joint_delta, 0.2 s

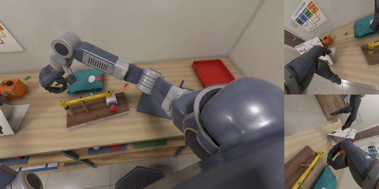R joints 7 67 -50 69 61 -76 -40, 588 46 244, 26 -5 -96, 16 99 -1, 9, tips 15 34 124, 24 57 125, 6 60 125, -10 43 56, -22 42 51. L joints 11 47 -1 94 7 -104 -6, 572 265 259, 0 0 -100, -100 0 0, 96, tips 15 12 123, 21 -106 124, 4 -106 125, -13 -107 122, -28 -104 102. Torso joints 622. Base. Camera 96 -42 675, 49 -34 -80, -57 -82 0

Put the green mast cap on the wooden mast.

R447515507414526529420491t500514496i499495498m500493497r500500500l500500500 L500500500500500499500500 B500500500
